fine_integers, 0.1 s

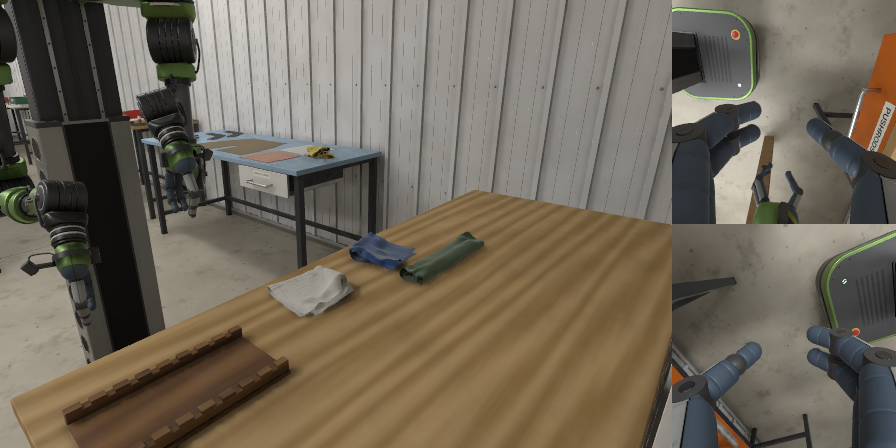R 410 -216 822, 0 0 -100, -96 29 0, 40, tips 0 -29 146, 12 28 146, -12 28 147. L 411 30 987, 0 0 -100, 100 -3 0, 41, tips 0 29 145, 12 -28 146, -12 -29 146. Base. Camera 1307 -413 1279, -65 68 -34, 73 68 -1
41019,-21591,82218,18701,-25222,17,4019,0,-2899,14561,1152,2834,14626,-1151,2826,14660,41079,2959,98694,22578,21806,-12,4059,0,2924,14540,1151,-2830,14641,-1152,-2860,14639,0,0,0

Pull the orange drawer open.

41023,-21511,80551,18700,-25221,28,3987,0,-2975,14551,1152,2844,14639,-1151,2861,14672,41079,2951,98611,22592,21811,-16,4066,0,2984,14536,1152,-2870,14636,-1152,-2884,14646,18,14,0
